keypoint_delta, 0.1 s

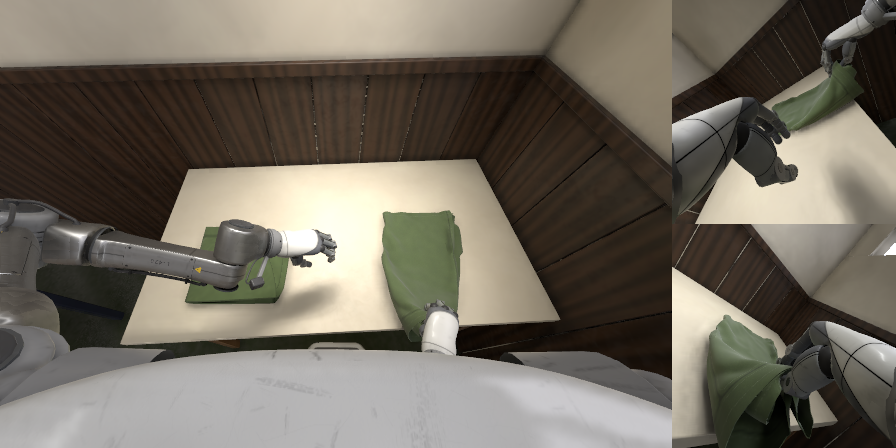R 247 650 144, 26 85 45, 34 -52 79, 0, tips 17 38 135, 26 53 135, 7 55 137, -12 51 132. L -46 599 268, 24 97 7, -92 26 -30, 43, tips 14 -21 134, 25 -80 135, 6 -80 135, -11 -80 131. Base. Camera 762, 0 84 54, 100 0 0

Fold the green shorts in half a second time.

R499490505502503494505499502t505540480i494480490m498485492r500500500 L500500500504499501496501499t500500500m500500500r500500500 B500500500
